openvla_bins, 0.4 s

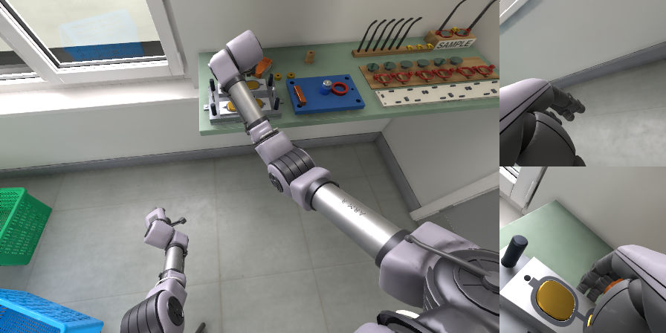R -29 -283 748, 4 46 89, -12 -88 46, 50, tips 14 14 124, 23 78 125, 5 78 125, -12 43 56, -28 40 51. L -347 235 907, 0 49 87, 62 68 -38, 96, tips 15 12 123, 26 -105 124, 5 -106 125, -16 -106 122, -40 -102 103. Base. Camera 1384, 0 -49 -87

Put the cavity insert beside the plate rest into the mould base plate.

130 127 129 128 128 128 93 128 128 128 128 128 128 128 128 128 128 128 128 128 128 128 128 128 128 128 128 128 255 128 128 128 128 128 128 128 128 128 128 128 128 128 128 128 128 128 128
